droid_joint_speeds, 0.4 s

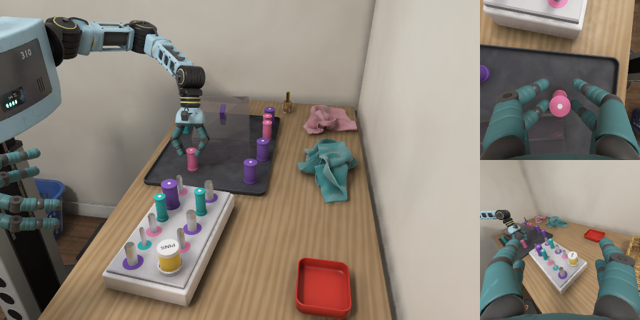R joints -10 41 44 121 -70 78 -122, 426 -320 323, 60 76 -26, 74 -65 -17, 112, tips 19 -66 131, 19 66 131, -19 66 131, -19 -66 131. L joints 63 69 -78 110 -89 64 -133, 444 221 78, 7 -37 -93, -98 -18 0, 32, tips 19 25 131, 19 -24 130, -19 -24 130, -19 24 131. Torso joints 701. Base. Camera 864 -713 682, -23 82 -53, 96 27 -1

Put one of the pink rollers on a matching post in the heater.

[0.00, 0.00, 0.00, 0.00, 0.00, 0.00, 0.00, 0.00, 0.000, 0.000, 0.000, 0.000, 0.000, 0.000, 0.000, 0.000, 0.000, 0.000, 0.000, 0.000, 0.00, 0.00, 0.00, 0.00, 0.00, 0.00, 0.00, 1.00, 0.000, -0.033, -0.010, 0.000, 0.050, -0.015, 0.000, 0.049, -0.015, 0.000, -0.049, -0.015, 0.000, 0.000, 0.000, 0.000]
